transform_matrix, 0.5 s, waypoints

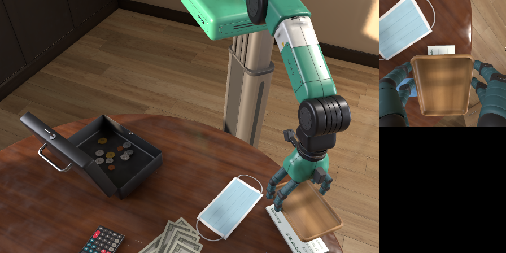R 141 672 102, 0 0 -100, -100 -2 0, 104, tips 18 -60 147, 18 60 147, -18 60 147, -18 -60 147. Camera 556 1055 821, -25 -67 -70, -94 35 0
matrix: 0.015 -1.000 -0.002 0.141 -1.000 -0.015 0.000 0.672 0.000 0.002 -1.000 0.102; gripper: 0.104; thumb: 0.018 -0.060 0.147; index: 0.018 0.060 0.147; middle: -0.018 0.060 0.147; ring: -0.018 -0.060 0.147

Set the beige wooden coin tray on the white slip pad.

matrix: 0.014 -1.000 -0.004 0.141 -1.000 -0.014 0.002 0.673 -0.002 0.004 -1.000 0.063; gripper: 0.089; thumb: 0.018 -0.042 0.149; index: 0.018 0.031 0.148; middle: -0.018 0.031 0.148; ring: -0.018 -0.030 0.148
